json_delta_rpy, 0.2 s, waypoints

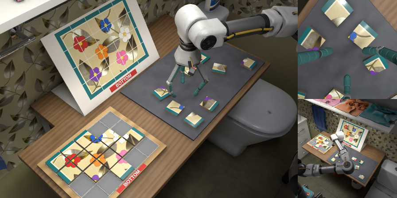R 515 -325 65, 0 -5 -100, 99 12 0, 70, tips 0 -41 199, 36 21 200, -36 20 200. Base. Camera 204 388 859, 36 -56 -74, -84 -55 1

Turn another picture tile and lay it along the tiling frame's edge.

{"arm": {"position": {"x": -14.2, "y": -83.2, "z": -1.0}, "rotation": {"roll": 0.5, "pitch": 0.3, "yaw": 2.8}, "thumb": {"thumb_x": 0.0, "thumb_y": -0.2, "thumb_z": 0.0}, "index": {"index_x": 0.0, "index_y": -0.1, "index_z": 0.1}, "middle": {"middle_x": 0.1, "middle_y": -0.2, "middle_z": 0.0}}}
